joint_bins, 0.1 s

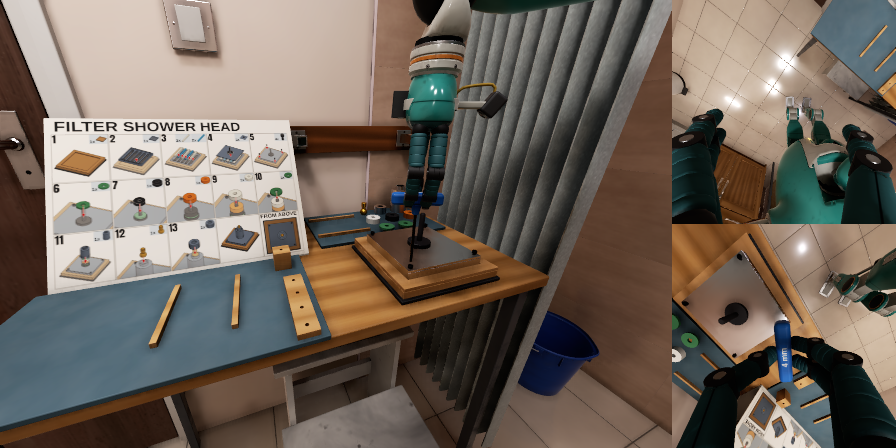R joints -36 98 47 129 98 -82 -82, 283 -408 160, 1 1 -100, -46 89 1, 10, tips 0 -14 145, 12 13 146, -12 14 146. L joints 123 76 -67 115 -54 104 -17, 342 184 389, 0 0 -100, 0 -100 0, 126, tips 0 75 145, 12 -74 147, -12 -74 147. Torso joints 465. Base. Head -52 22. Camera 165 -73 251, 58 -73 -37, -78 -62 0

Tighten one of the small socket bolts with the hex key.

131 127 126 128 128 127 87 0 128 128 128 128 128 128 128 128 128 128 128 128 128 128 128 128 255 128 128 128 128 128 128 128 128 128 128 128 128 128 128 128
